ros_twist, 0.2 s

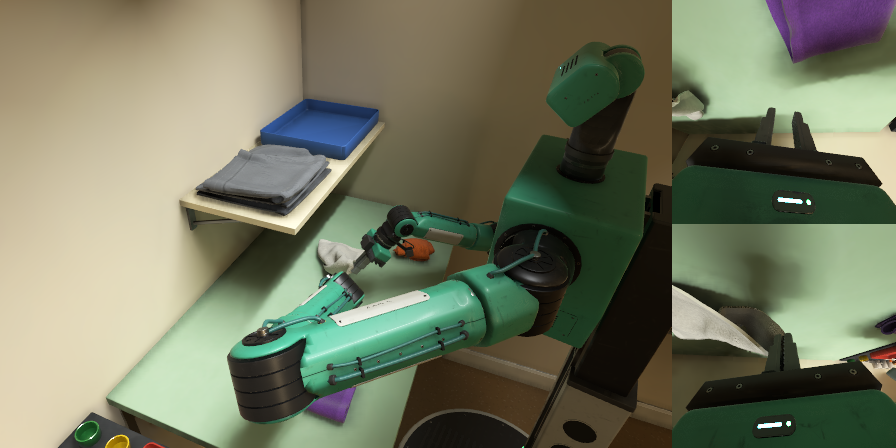R 536 -68 96, 47 38 -80, -67 75 -4, 2. L 504 221 139, 51 -14 -85, 26 97 0, 26. Base. Camera 63 836 953, 43 -71 -56, -85 -53 2

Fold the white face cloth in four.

right_twist: {linear: {x: -0.015, y: -0.014, z: 0.120}, angular: {x: -0.43, y: -0.12, z: 0.27}}
right_gripper: {position: 0.000}
left_twist: {linear: {x: 0.000, y: 0.000, z: 0.000}, angular: {x: 0.00, y: 0.00, z: 0.00}}
left_gripper: {position: 0.026}
cmd_vel: {linear: {x: 0.000, y: 0.000}, angular: {z: 0.00}}
